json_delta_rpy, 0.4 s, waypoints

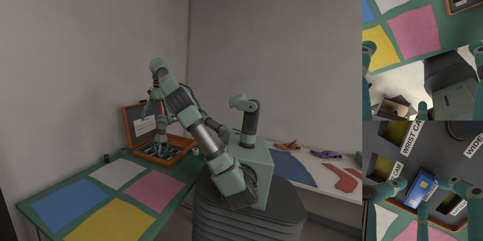R 563 -235 64, 8 -2 -100, -98 18 -8, 54, tips 0 -35 147, 30 18 147, -30 17 146. L 453 -1 396, 0 0 -100, 0 -100 0, 142, tips 0 82 147, 71 -41 147, -71 -41 147. Base. Camera 92 736 622, 30 -91 -28, -95 -32 4

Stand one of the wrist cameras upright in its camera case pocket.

{"right": {"position": {"x": -17.0, "y": -6.9, "z": 41.4}, "rotation": {"roll": -0.1, "pitch": -0.1, "yaw": 0.4}, "grip": 0.40, "thumb": {"thumb_x": 0.0, "thumb_y": -1.1, "thumb_z": 0.0}, "index": {"index_x": 1.5, "index_y": 0.5, "index_z": -0.1}, "middle": {"middle_x": -1.6, "middle_y": 0.5, "middle_z": 0.0}}, "left": {"position": {"x": -0.4, "y": 0.2, "z": -0.3}, "rotation": {"roll": -0.1, "pitch": -0.1, "yaw": 0.0}}, "base": {"forward": 0.3, "left": 0.1, "turn_left": 0.0}}
